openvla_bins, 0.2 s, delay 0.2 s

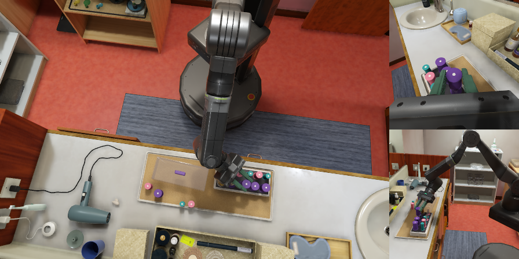R 189 200 919, 69 62 37, -59 78 -22, 31. Camera 1073, 0 -27 -96

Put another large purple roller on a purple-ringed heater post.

128 129 134 128 128 128 65
